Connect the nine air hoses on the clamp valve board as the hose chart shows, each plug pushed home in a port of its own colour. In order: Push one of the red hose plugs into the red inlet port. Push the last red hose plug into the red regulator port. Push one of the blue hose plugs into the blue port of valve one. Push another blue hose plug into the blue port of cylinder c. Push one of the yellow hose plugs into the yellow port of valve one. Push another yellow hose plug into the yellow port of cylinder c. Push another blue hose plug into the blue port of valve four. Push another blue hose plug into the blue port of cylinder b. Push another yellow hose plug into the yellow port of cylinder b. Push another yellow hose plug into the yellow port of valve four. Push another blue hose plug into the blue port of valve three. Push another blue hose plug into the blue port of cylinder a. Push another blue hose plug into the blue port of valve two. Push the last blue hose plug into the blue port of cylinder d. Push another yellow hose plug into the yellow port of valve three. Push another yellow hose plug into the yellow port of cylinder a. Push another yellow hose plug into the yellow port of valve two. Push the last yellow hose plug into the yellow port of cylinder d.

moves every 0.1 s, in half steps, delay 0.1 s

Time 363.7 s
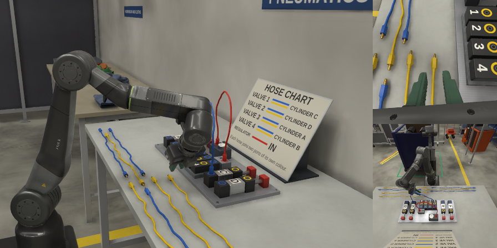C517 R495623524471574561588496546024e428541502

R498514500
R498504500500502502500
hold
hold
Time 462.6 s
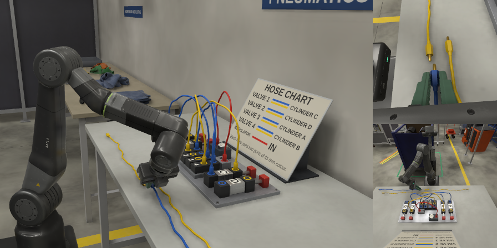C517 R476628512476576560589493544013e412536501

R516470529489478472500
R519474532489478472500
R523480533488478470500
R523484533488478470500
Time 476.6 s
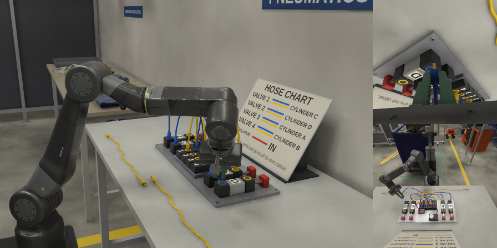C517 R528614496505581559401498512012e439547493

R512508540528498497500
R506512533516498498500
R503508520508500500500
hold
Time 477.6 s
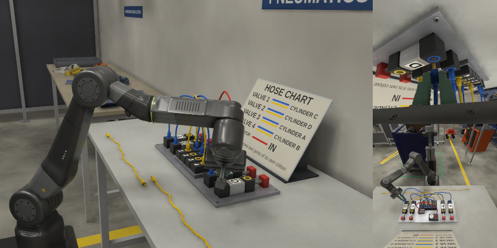C517 R531616503505571570401497510012e442549492

hold
hold
R496502501499500496500
R496508501499500494500
R496514501
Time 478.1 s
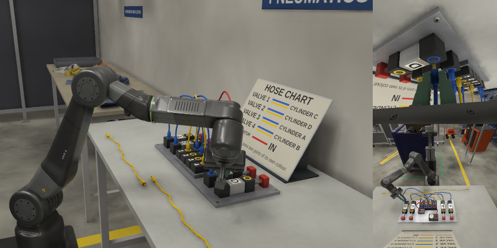C517 R531617503507571570401499510012e441548492

R496518501500500498500
R496518501
R496516501
R496520501
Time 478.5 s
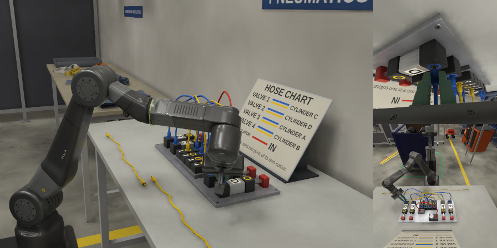C517 R530620503508571570401501511012e442549492

R496522501
hold
hold
R498504500
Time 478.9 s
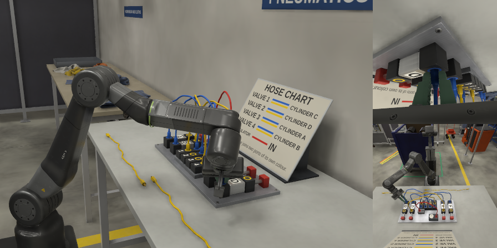C517 R530622503508570571401501511012e442549491

R496496501
R496494501
hold
hold
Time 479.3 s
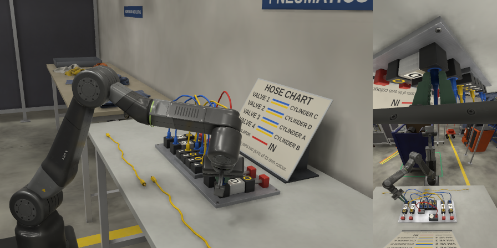C517 R530621503507571570401500511012e442549492

R496494501500500500514
R496494501500500500512
hold
hold
R498494490496498499500
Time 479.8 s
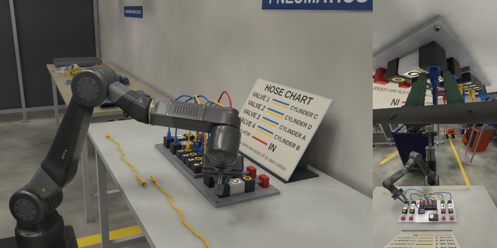C517 R530621503508571570401500511024e442549492

R496482474487496497500
R484470463478494495500
R469466460470490495500
R452472475466488494500
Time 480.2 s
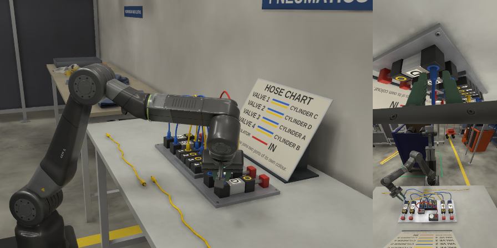C517 R527616496507581558400504505024e438546493

R438488499463488493500
R430500518461490493500
R431506528461490493500
R432508532463488493500
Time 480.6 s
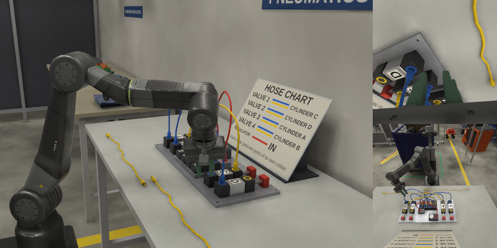C517 R513615498507594534401510495024e421539501

R433508536463488493500
R436508539463490493500
R438508540463490493500
R438508540463490493500
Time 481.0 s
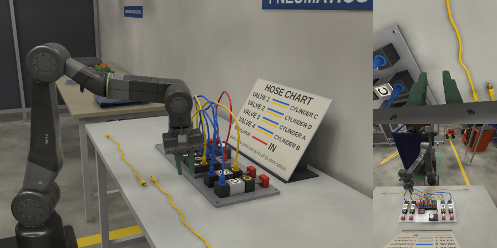C517 R499617506511599508402512484024e403535505

R438506542463488493500
R438506542464488495500
R439506544464490495500
R441506544463490493500
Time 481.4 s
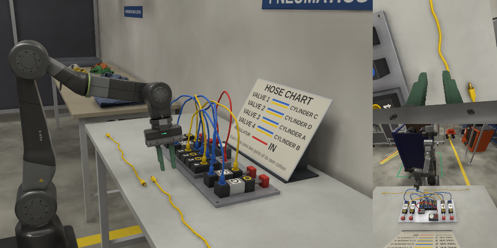C517 R486619515517597481405511472024e391534505

R441504544463490493500
R441506544464490495500
R441508546466488494500
R443512545466488494500
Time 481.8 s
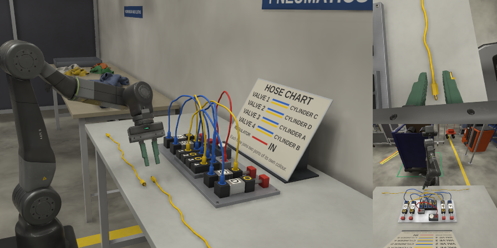C517 R473620525525586456408507461024e389534504

R445516543464490495500
R455522536468492496500
R471528524474494496500
R485524512483496498500
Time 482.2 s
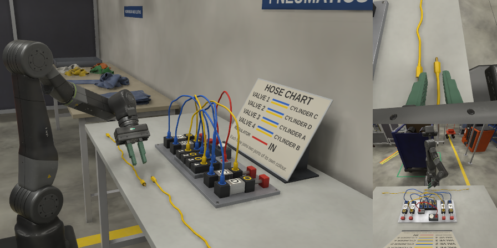C517 R463624533533572439411502454024e393534511

R495512503
hold
hold
hold
